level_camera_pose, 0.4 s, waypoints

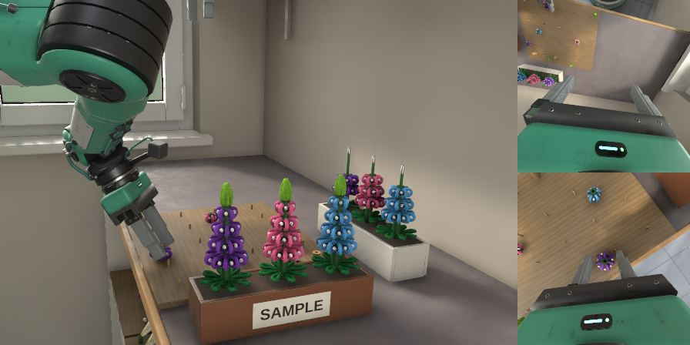R -156 323 761, 51 86 -3, -6 0 -100, 47. L -128 -73 1095, 0 100 0, -39 0 92, 110. Base. Camera 358, 1 25 97, 100 -2 0
R461581440551586497494500400047 L468482524500600500461500592110 B500500500

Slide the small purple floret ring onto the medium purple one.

R461582440551586497494500400007 B501500500
